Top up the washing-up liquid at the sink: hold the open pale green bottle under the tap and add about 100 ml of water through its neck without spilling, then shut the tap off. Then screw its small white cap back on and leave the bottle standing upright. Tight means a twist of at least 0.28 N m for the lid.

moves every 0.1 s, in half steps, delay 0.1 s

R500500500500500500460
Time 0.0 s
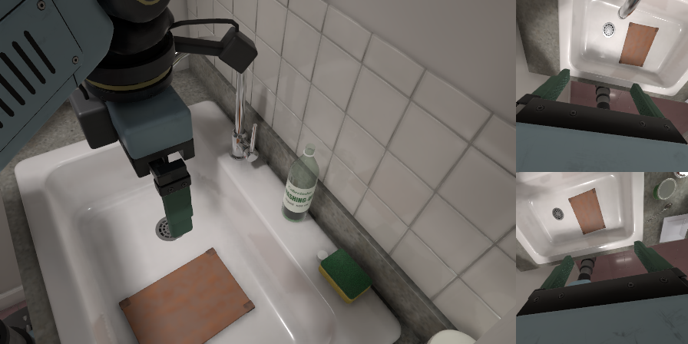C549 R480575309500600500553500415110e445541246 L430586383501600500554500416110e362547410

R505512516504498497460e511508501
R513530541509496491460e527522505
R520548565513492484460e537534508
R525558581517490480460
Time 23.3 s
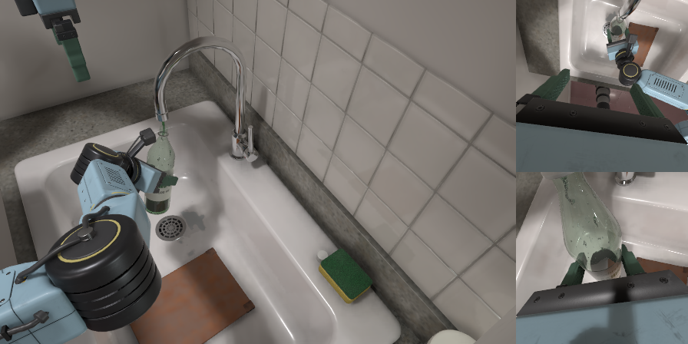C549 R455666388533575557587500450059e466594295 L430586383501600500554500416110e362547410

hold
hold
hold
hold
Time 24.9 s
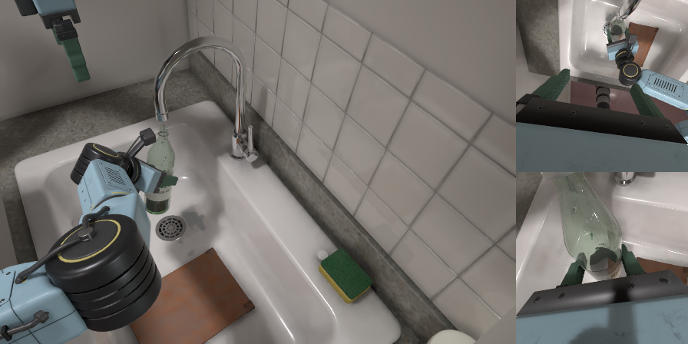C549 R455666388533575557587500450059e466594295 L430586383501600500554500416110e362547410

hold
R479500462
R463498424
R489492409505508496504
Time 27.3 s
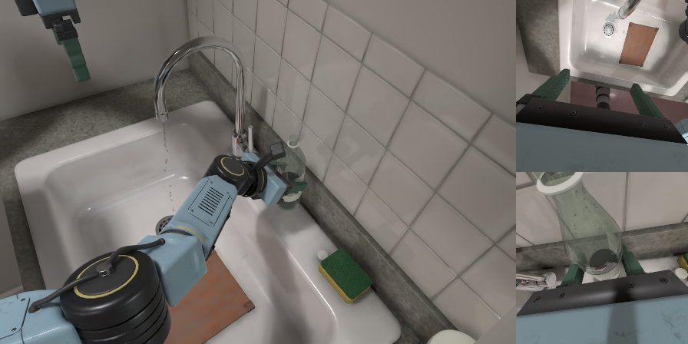C549 R531654381568552551560499420059e469599287 L430586383501600500554500416110e362548410

hold
R500498500
hold
R500500500
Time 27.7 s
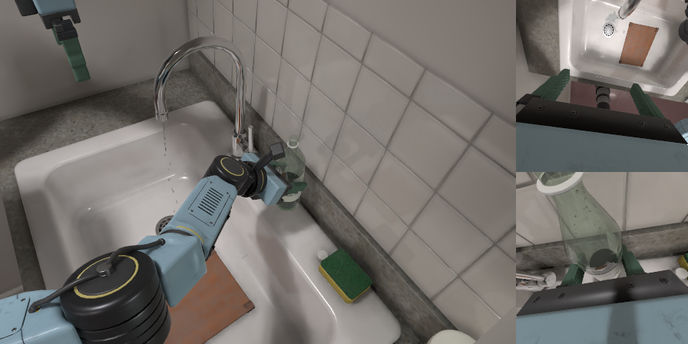C549 R531654381568552551560499420059e469599287 L430586383501600500554500416110e362548410

R499504502
R499508502
R498510499
R500498500
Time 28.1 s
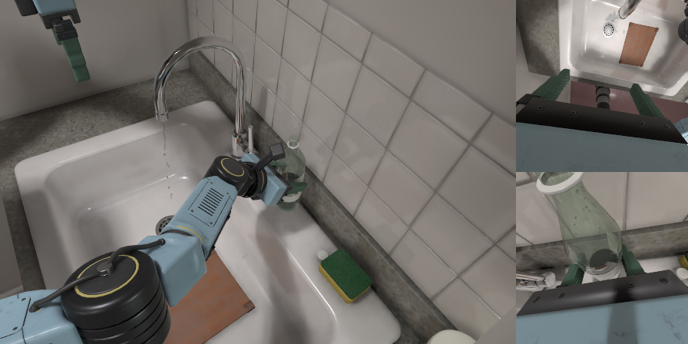C549 R531655381568552551560499420059e469600287 L430586383501600500554500416110e362548410

hold
R500498500
hold
hold
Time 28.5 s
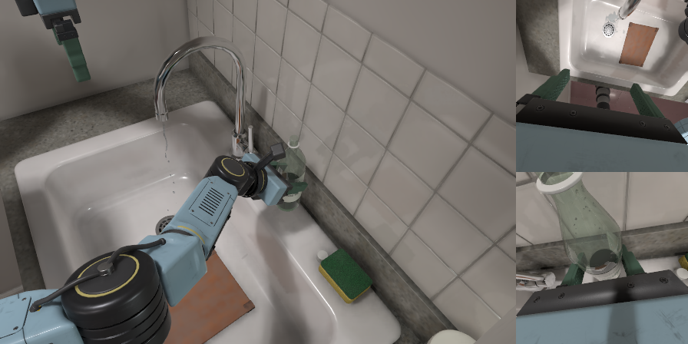C549 R531655381568552551560499420059e469600287 L430586383501600500554500416110e362548410

hold
hold
hold
hold
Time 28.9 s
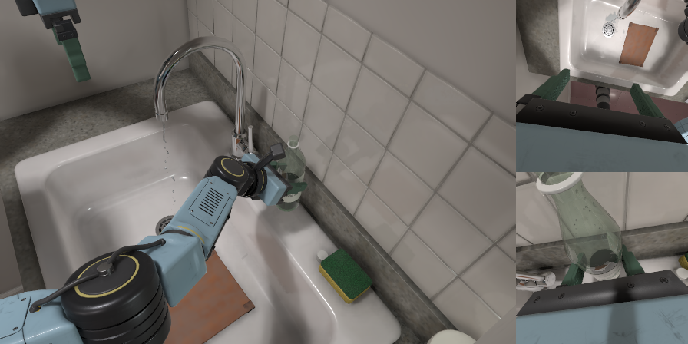C549 R531655381568552551560499420059e469600287 L430586383501600500554500416110e362548410

hold
R500500500500500500526
hold
hold
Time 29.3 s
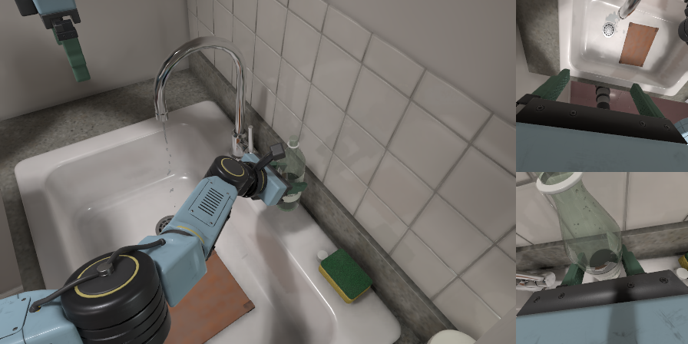C549 R531655381568552551560499420059e469600287 L430586383501600500554500416110e362548410

hold
hold
hold
R487498491
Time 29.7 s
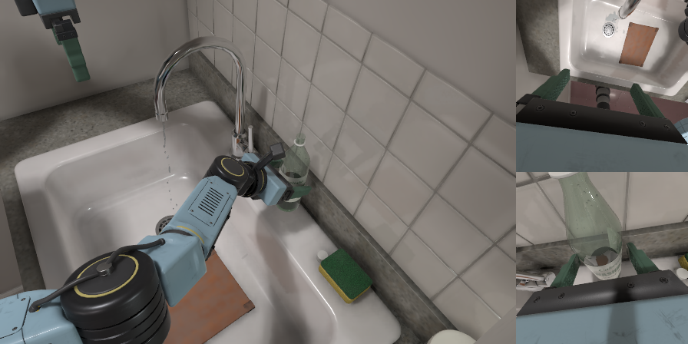C549 R531655381568552551560499420085e469600287 L430586383501600500554500416110e362548410

R468494474
R449488460
R434484449502500501500
R422482459502498501500
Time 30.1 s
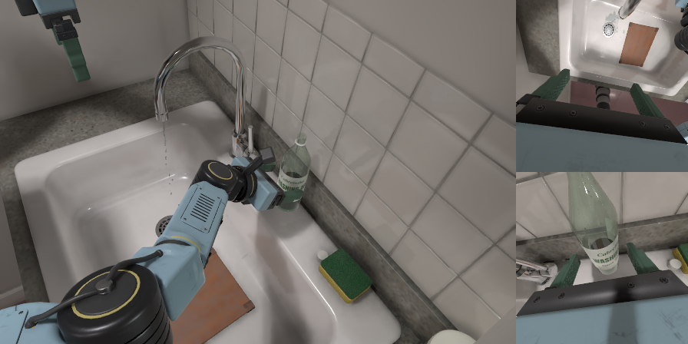C549 R524653376568552551560499420085e472597280 L430586383501600500554500416110e362548410

R416478483500494500500
R422480520499488502500
R434482560499482502500
R445486582496482503500
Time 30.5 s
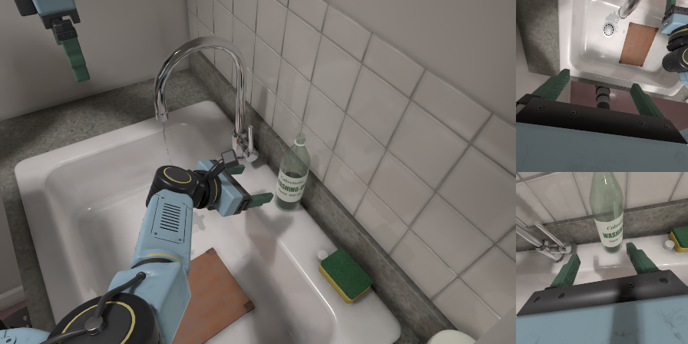C549 R507649372565552555564501423085e473593273 L430586383501600500554500416110e362548410

R453488584496482503500
R461488570499484502500
R472492549499488502500e486488535
R485496528
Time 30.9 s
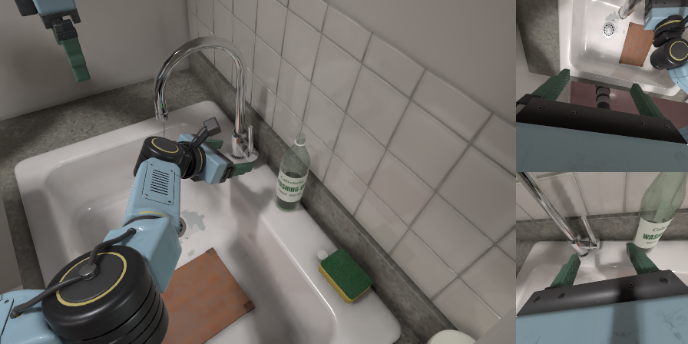C549 R497646388558554562573500432085e470591285 L430586383501600500554500416110e362548410

R494496511500498500500
hold
R501500498
hold
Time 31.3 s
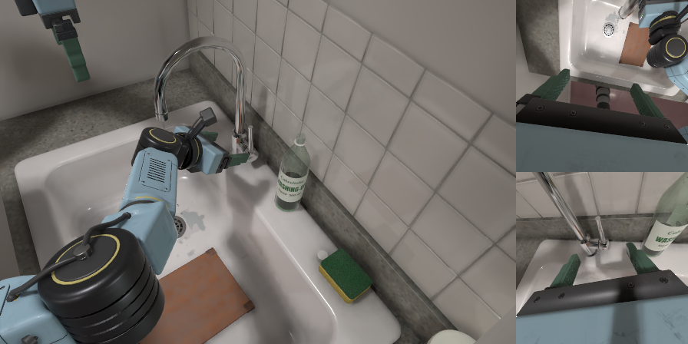C549 R494645393555554564576500435085e468590288 L430586383501600500554500416110e362548410

hold
R511500513500500500460
R521500525500500500460
R524502531500500500460
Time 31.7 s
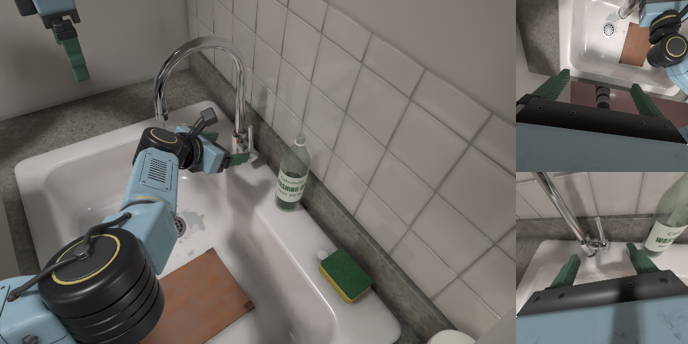C549 R496645394555554564576500435081e468590289 L430586383501600500554500416110e362548410

R524502531500500500460
R524500526500500500460
R522500523500498500462
R520500517
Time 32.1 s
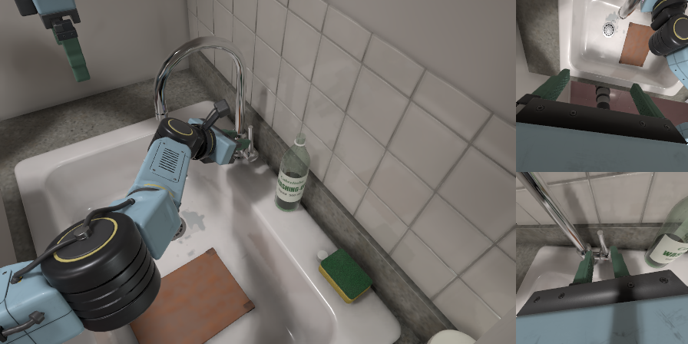C549 R501646400555554564576500435023e465592295 L430586383501600500554500416110e362548410

R519500512
R515500510
R515500510
R511500508
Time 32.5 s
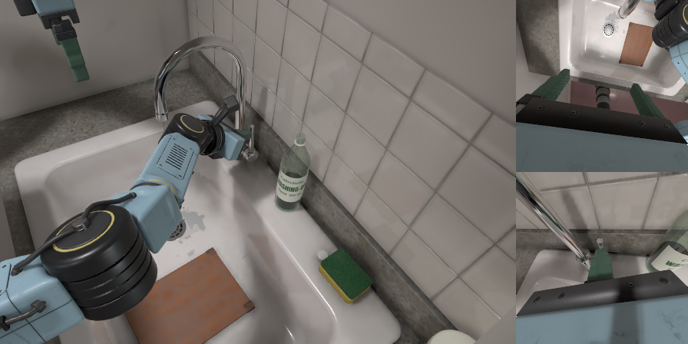C549 R505645403554554564576500435000e464593298 L430586383501600500554500416110e362548410

hold
hold
hold
R503502504
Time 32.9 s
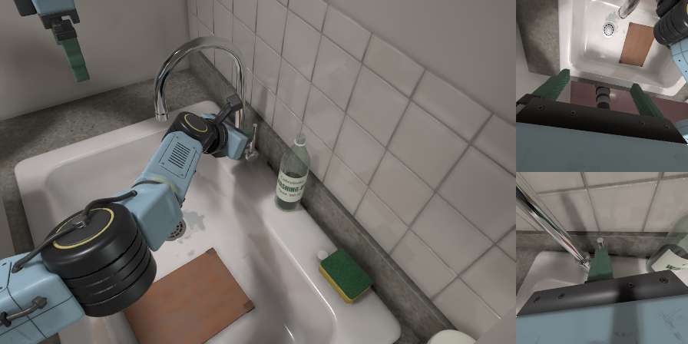C549 R506645404554554564576500435000e464594298 L430586383501600500554500416110e362548410

R504502505
R506502506
hold
hold
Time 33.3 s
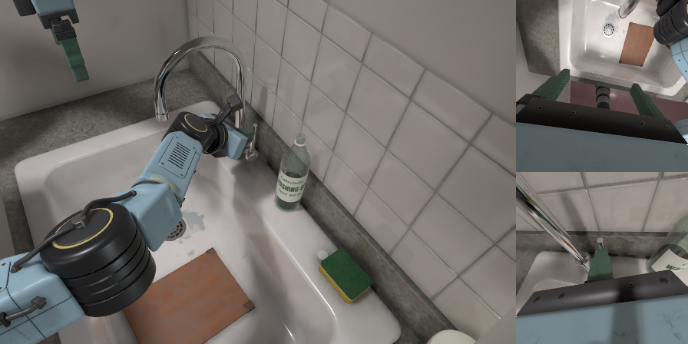C549 R506645404554554564576500435000e463594299 L430586383501600500554500416110e362548410

R508502506
hold
hold
R506502506
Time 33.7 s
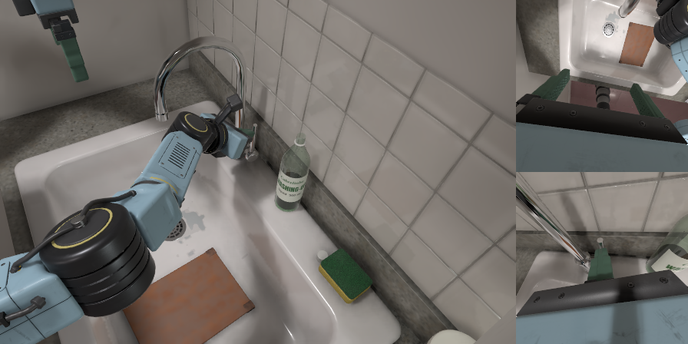C549 R506645404554554564576501435000e463594299 L430586383501600500554500416110e362548410

hold
R508502506
hold
hold
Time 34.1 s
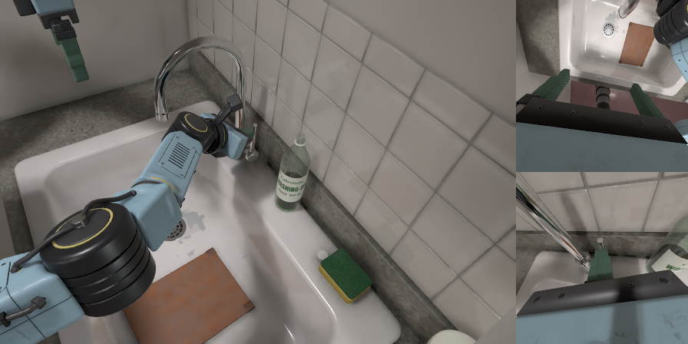C549 R506645404554554564576501435000e463594299 L430586383501600500554500416110e362548410

hold
R488502485498502499532 L503502504500474500500
R471502460 L503502504500446500500
R467506433501510498500 L501500498500424500500e491482484
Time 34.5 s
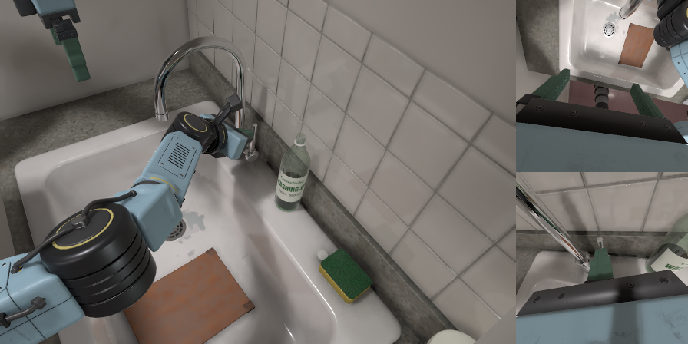C549 R506645404554554564576500435000e464593297 L430586383501600500556500417110e362547410

R477512415501520498500 L497498496500408500500
R499520420500528500500 L498498499500402500500e487476477
R523526431500534500500 L501500503500400500500
R532530435500536500500 L502500501500400500500e489474474
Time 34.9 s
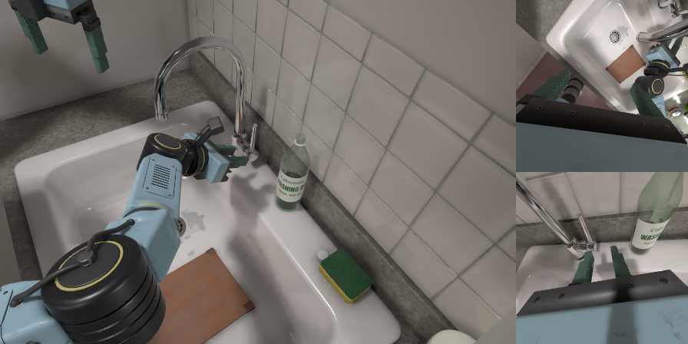C549 R500648387563554556567499425032e469592286 L430586383501600500596499473110e360543406

R535530433500538500500 L500500500500400500500
R540528433501538498500 L498500499500402500500e495490488
R546528434501536498500 L500502500500400500500e498498499
R551530437500536500500 L501500503500400500500e500500500
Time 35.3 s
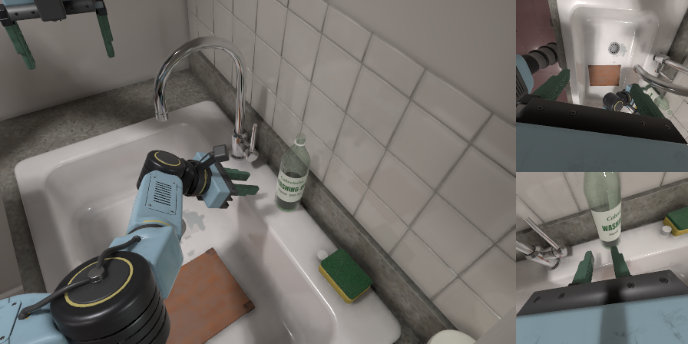C549 R508654372576554536543500410032e470596284 L430586383501600500588499547110e358539402

R556528437500538500500 L500500500500400500500e498500499
R560530437500538500500 L498500499501400498500e498500499
R566528440500536500500 L500500500501404498500e498498499
R565528441500534500500 L502500501500424500500e503502504
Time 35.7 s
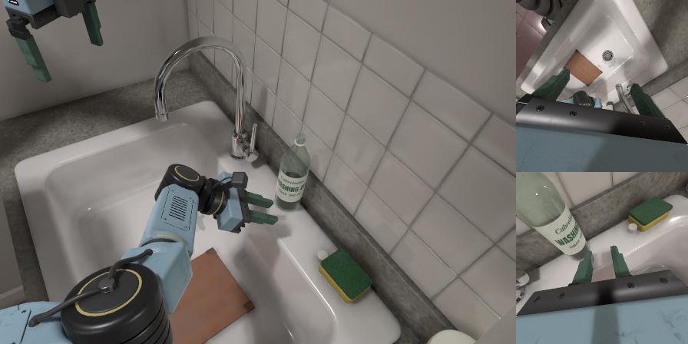C549 R521661358583554514516500401032e471600283 L430586383501600500531500595110e358539401

R558526445501532498500 L500500500500446500500
R545522458501524498500 L500500500500472500500
R528512472500516500500
R514506487500508500500
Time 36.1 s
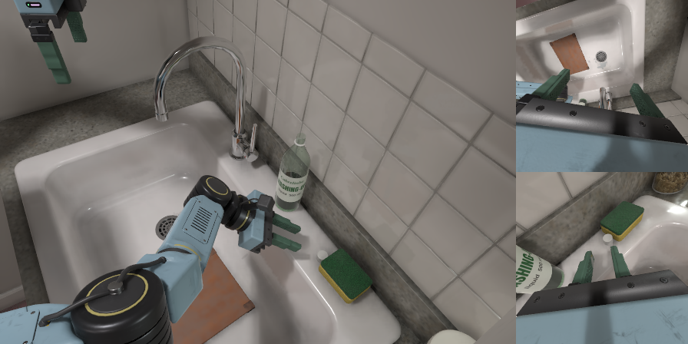C549 R533667347585553494493500400032e470606284 L430586383501600500489500599110e357538401

L500500500500500500500
hold
hold
hold
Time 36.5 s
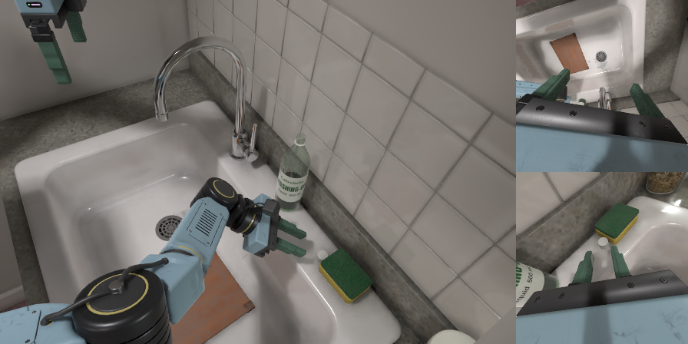C549 R535668345584553491490500401032e470607285 L430586383501600500489500599110e358538401

R517510498
R534520495
R541526495
R541524495
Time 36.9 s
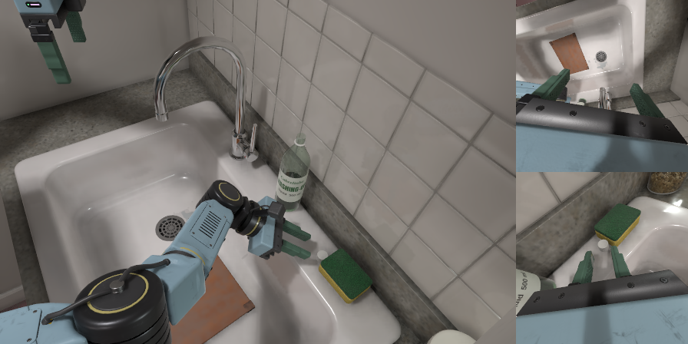C549 R539670345584553491490500401032e470609286 L430586383501600500489500599110e358538401

R532520494
R524514497
R519510499
R514510499
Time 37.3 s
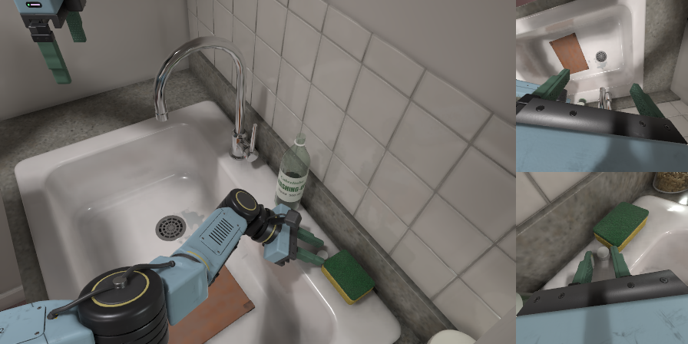C549 R546674344584553491490500401032e468613289 L430586383501600500489500599110e358538401

R507506499
R503502499
hold
hold
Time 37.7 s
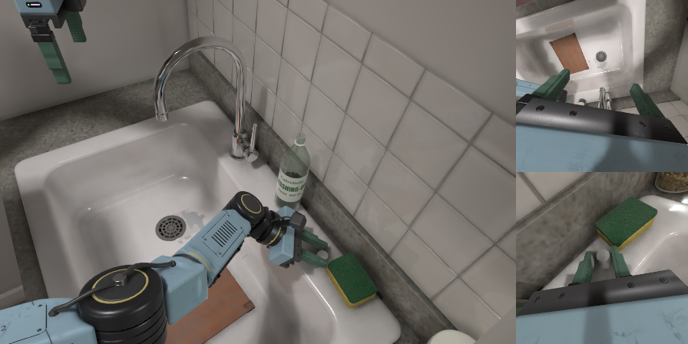C549 R548675343584553491490500401032e467615290 L430586383501600500489500599110e358538401

R500502500500500500485
hold
R500500500
hold
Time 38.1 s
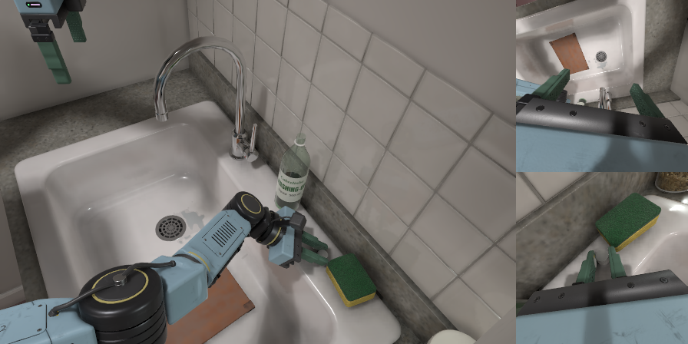C549 R548675343584553491490500401024e467615290 L430586383501600500489500599110e358538401

hold
R501500498500500500493
R500500500500500500504
R500500500
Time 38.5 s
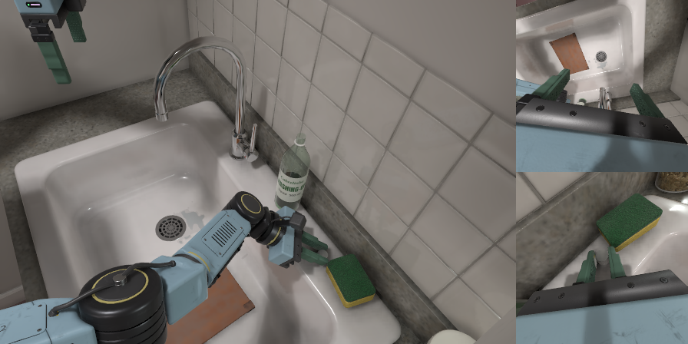C549 R548675343584553491490500401023e467615290 L430586383501600500489500599110e358538401

hold
hold
hold
R490476502 L500500500500476500500e502502501
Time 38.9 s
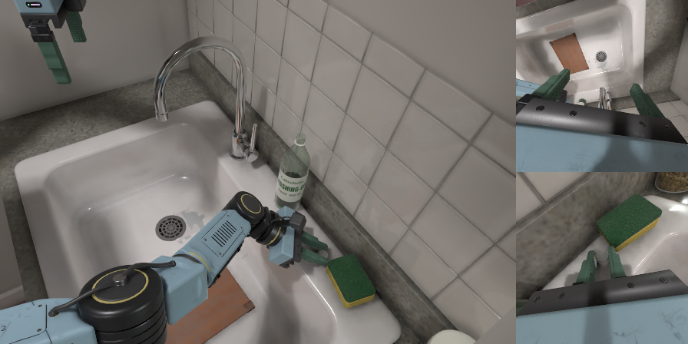C549 R548675343585553491490500401023e467615290 L430586383501600500489500599110e358538401

R481448506499496502500 L500500500500450500500e502506505
R476422515500490504500 L500500500500428500500
R475412525499484506500 L500500500500412500500e500498500
R474404532500478509500 L500500500500406500500e501504507
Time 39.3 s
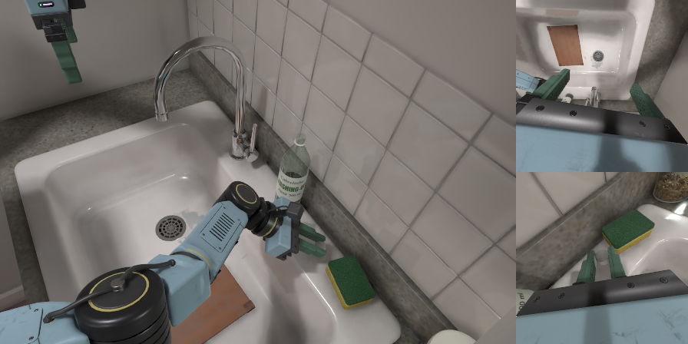C549 R545665345584554494494500400023e470607285 L430586383501600500457500590110e358538401

R474406536500474509500 L499502502498406499500e498502504
R473404538498474508500 L500500500498406499500e498500499
R474402536498474508500 L498498499500404500500e500500500
R477404540500470509500 L500500500500404500500e500500500
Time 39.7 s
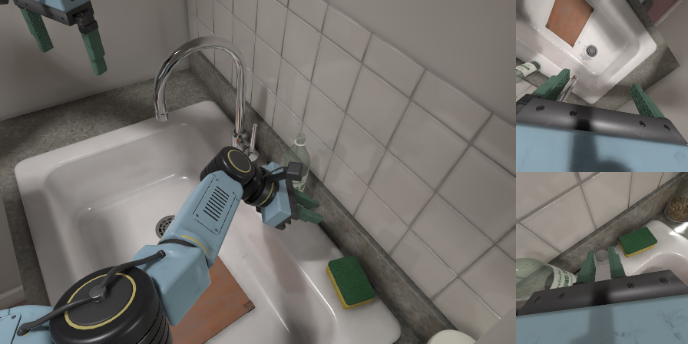C549 R539644353580559509512499401023e471593279 L430586383501600500408501540110e357539402

R481410544500468509500 L500500500500408500500e502500501
R485420546498466508500 L500500500500428500500
R488432548496464507500 L500500500500450500500e501500498
R494442546496462507500 L500500500500474500500
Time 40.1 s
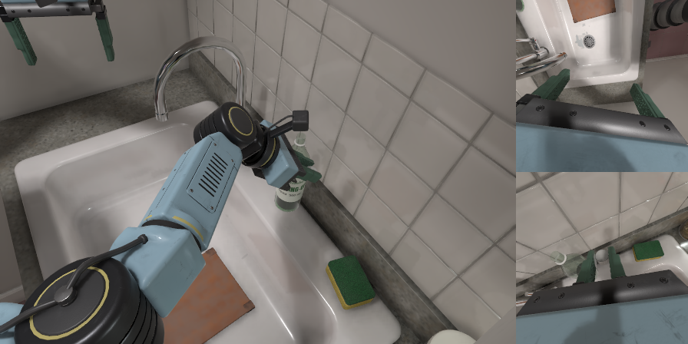C549 R535624362572564527535500406023e470583277 L430586383501600500403501475110e357538401

R495452547496464507500
R495472552497472505500
R493494555498482504500
R494510551500492500500
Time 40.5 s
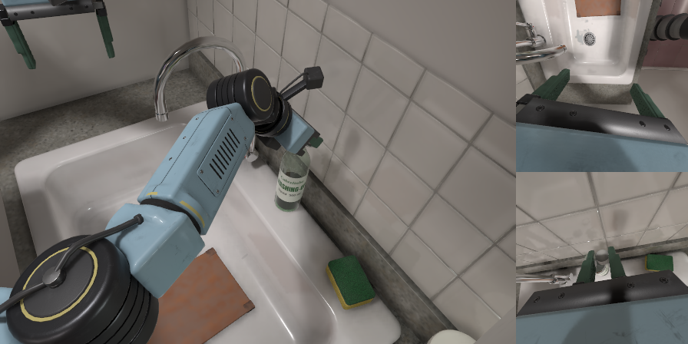C549 R533614373560568542557500418023e468582282 L430586383501600500407501464110e357539402

R494514537
R497508519
R500502504
hold
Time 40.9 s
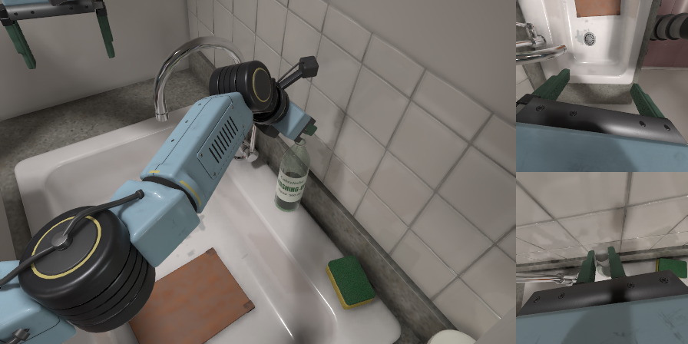C549 R532616381558568544560500420023e466584291 L430586383501600500407501464110e357539402

hold
hold
R501506503
R502512505500498500500
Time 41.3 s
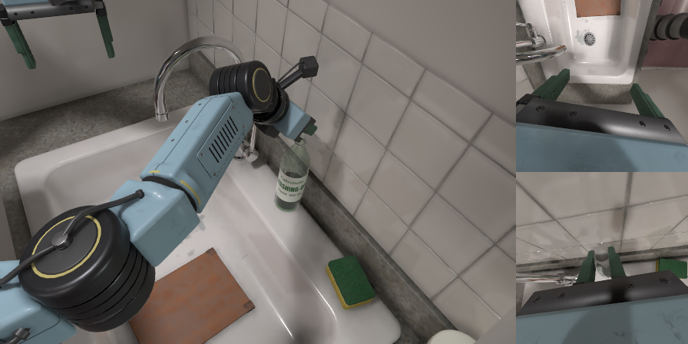C549 R532616381558568544560500420023e466584291 L430586383501600500407501465110e357539402

R503514504
R502512501
R500510500
R498506499
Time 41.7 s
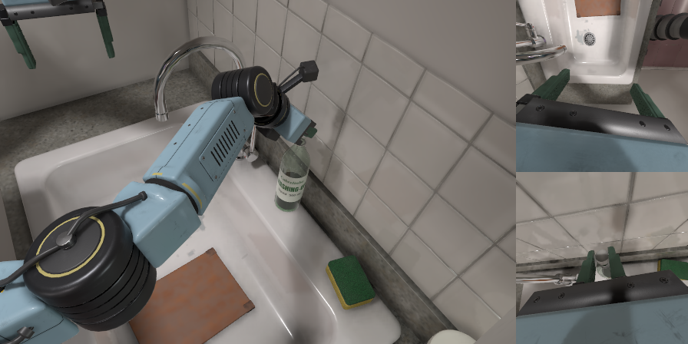C549 R533618382558568545561500421023e466585291 L430586383501600500406501465110e357539402

R495502497
R494500494
R497500496503502495500
R499502497507502490500
